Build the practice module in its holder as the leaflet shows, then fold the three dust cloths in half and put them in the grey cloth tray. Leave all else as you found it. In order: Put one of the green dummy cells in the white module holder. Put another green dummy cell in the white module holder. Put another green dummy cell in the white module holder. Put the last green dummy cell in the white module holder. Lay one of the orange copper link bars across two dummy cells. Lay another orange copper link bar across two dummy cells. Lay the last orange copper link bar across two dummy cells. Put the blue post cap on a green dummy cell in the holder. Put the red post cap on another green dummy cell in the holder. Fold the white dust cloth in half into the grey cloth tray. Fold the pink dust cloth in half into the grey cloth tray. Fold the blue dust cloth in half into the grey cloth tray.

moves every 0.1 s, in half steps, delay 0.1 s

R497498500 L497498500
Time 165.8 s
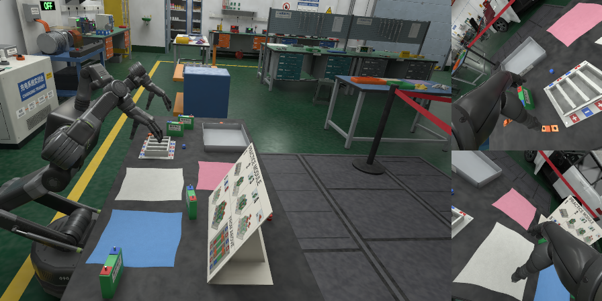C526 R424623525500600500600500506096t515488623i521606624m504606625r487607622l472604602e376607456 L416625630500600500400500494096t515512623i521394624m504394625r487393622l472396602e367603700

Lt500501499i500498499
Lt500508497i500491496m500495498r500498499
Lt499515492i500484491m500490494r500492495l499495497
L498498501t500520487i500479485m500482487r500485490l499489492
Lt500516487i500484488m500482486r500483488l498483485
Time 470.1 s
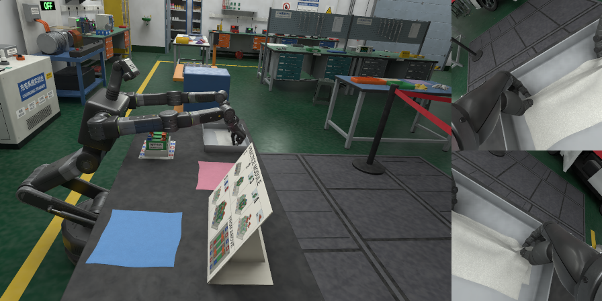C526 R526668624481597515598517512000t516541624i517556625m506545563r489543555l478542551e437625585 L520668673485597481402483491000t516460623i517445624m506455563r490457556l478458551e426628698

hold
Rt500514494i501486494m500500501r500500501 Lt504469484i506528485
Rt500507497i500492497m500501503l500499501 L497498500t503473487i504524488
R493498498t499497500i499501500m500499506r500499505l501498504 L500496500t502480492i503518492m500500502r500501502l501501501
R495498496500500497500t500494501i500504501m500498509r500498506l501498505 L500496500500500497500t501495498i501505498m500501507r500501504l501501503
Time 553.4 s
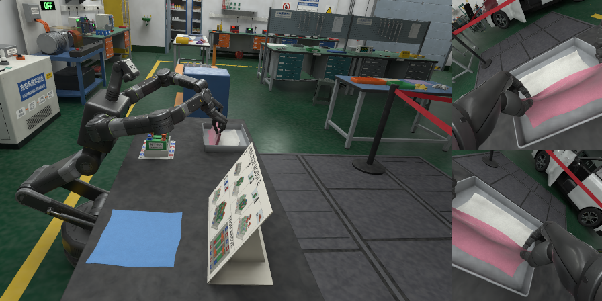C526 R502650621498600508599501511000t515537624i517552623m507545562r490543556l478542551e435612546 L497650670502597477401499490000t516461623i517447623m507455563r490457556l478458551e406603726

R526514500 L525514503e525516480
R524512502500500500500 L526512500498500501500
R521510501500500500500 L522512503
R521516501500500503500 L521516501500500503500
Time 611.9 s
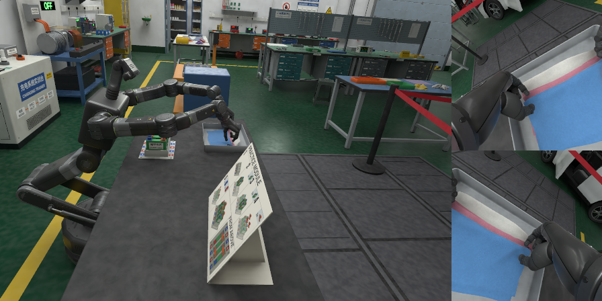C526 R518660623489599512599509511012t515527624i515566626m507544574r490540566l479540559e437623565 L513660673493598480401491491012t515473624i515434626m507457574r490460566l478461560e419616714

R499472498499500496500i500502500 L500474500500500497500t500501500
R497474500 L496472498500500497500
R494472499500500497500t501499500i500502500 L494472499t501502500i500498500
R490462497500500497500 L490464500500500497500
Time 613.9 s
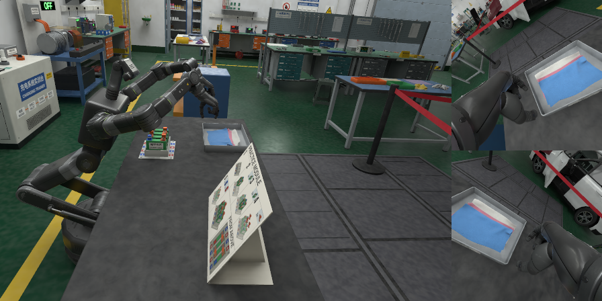C526 R485622604498600510599501510035t515512624i515582626m507544574r490540566l479540559e423604536 L478622681501599488401500489036t515488625i515418626m507457574r490460566l478461560e396596734

R435472459t500498500i500502500 L428470518t500502500i500498500
R440472461498500501500t500495500i500505500e469490463 L432472517506500501500t500505500i500495500
R445474464497500500500t500498500i500502500 L439474516i500498500
R454478473t500496500i500504500 L449478512504502502500t500504500i500496500
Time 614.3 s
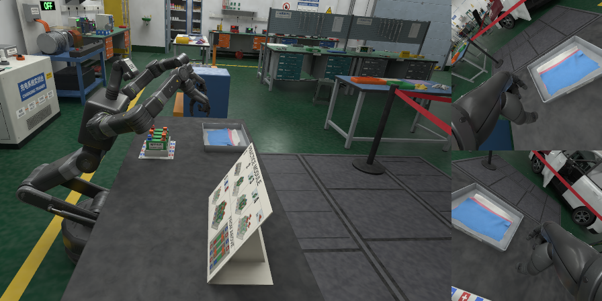C526 R474617596499600509599500510042t515508624i515586626m507544574r490540566l479540559e417603527 L465617685501600491401500489042t515492625i515414626m507457574r490460566l478461560e388594740

R462484476t500497500 L457484510t500503500
R474488482498498501500 L470488508503500500500
R482490486 L479490506
R490492493 L487492503
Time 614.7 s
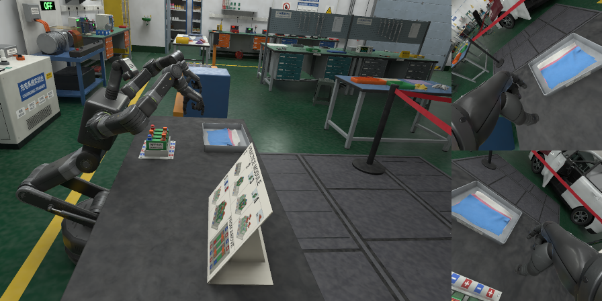C526 R468614592499600507599500511046t515505624i515589626m507544574r490540566l479540559e413602522 L457614686501600492401500489047t515495625i515411626m507457574r490460566l478461560e383593743

hold
hold
hold
hold
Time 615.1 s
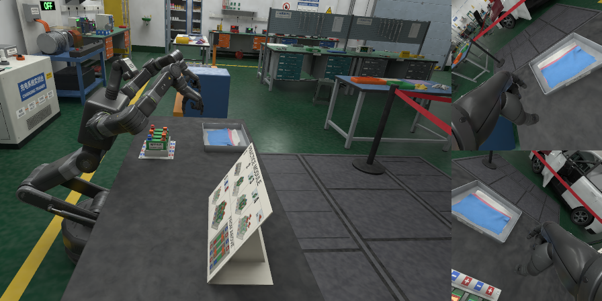C526 R467613591499600507599500511046t515505624i515589626m507544574r490540566l479540559e412602522 L457613687501600493401500489047t515495625i515411626m507457574r490460566l478461560e382593744

hold
hold
hold
hold
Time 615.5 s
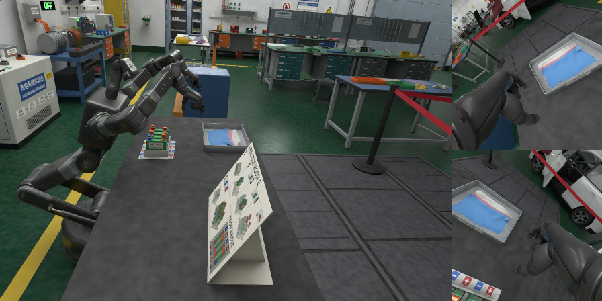C526 R467613591499600507599500511046t515505624i515589626m507544574r490540566l479540559e412602522 L457613687501600493401500489047t515495625i515411626m507457574r490460566l478461560e382593744

hold
hold
hold
hold
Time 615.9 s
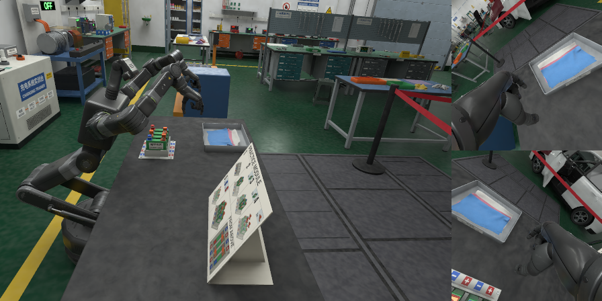C526 R467613591499600507599500511046t515505624i515589626m507544574r490540566l479540559e412602522 L457613687501600493401500489047t515495625i515411626m507457574r490460566l478461560e382593744

done
